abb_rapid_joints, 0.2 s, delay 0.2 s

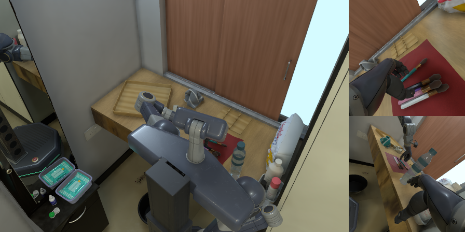R joints 25 -24 18 141 67 -108 -68, 248 -151 902, 18 25 -95, 54 78 31, 96, tips 15 -12 123, 21 106 124, 4 106 125, -13 107 122, -28 104 102. L joints 62 84 -116 120 32 -64 88, 439 225 853, 1 0 -100, -99 -16 -1, 46, tips 15 -16 125, 21 -77 125, 4 -78 125, -13 -78 122, -28 -80 109. Torso joints 554. Base. Camera -515 -427 2235, 50 49 -72, 69 -73 -1
T_ROB_R: MoveAbsJ [24.8,-23.9,18.4,140.8,67.5,-107.6,-68.1], vmax, fine, tool0;
T_ROB_R: g_MoveTo 96.0;
T_ROB_R: Set_thumb [14.9,-12.0,123.1];
T_ROB_R: Set_index [21.1,105.6,124.2];
T_ROB_R: Set_middle [4.0,106.3,125.3];
T_ROB_R: Set_ring [-12.5,106.7,121.6];
T_ROB_R: Set_little [-28.1,104.4,102.2];
T_ROB_L: MoveAbsJ [61.5,84.5,-115.9,119.5,31.6,-63.9,87.8], vmax, fine, tool0;
T_ROB_L: g_MoveTo 46.1;
T_ROB_L: Set_thumb [14.8,-16.0,124.6];
T_ROB_L: Set_index [20.7,-76.5,125.2];
T_ROB_L: Set_middle [3.8,-77.6,125.3];
T_ROB_L: Set_ring [-12.6,-77.7,121.7];
T_ROB_L: Set_little [-27.7,-79.6,109.4];
Set_torso [553.6];
Set_base [0.0,0.0,0.0];

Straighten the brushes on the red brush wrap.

T_ROB_R: MoveAbsJ [24.8,-24.1,18.4,140.7,67.5,-107.5,-68.4], vmax, fine, tool0;
T_ROB_L: MoveAbsJ [58.5,82.5,-114.4,114.7,31.0,-66.6,90.6], vmax, fine, tool0;
T_ROB_L: g_MoveTo 30.4;
T_ROB_L: Set_thumb [14.8,-22.0,124.6];
T_ROB_L: Set_index [20.7,-69.3,125.2];
T_ROB_L: Set_middle [3.8,-69.5,125.3];
T_ROB_L: Set_ring [-12.6,-69.1,121.7];
T_ROB_L: Set_little [-27.7,-71.2,108.9];
Set_base [0.1,0.0,0.0];
